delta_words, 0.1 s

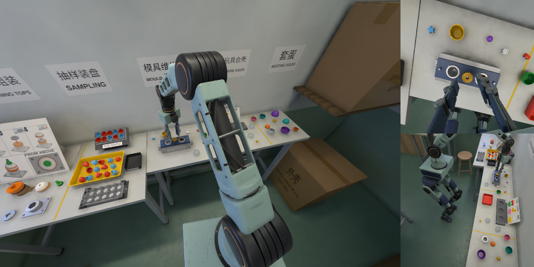R -157 584 554, 0 100 -1, 71 1 70, 44. Base. Head -9 46. Camera 1494, 0 72 69, 100 0 0

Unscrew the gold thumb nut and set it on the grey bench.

R down 21 away 2 tipaway 0 B500500500
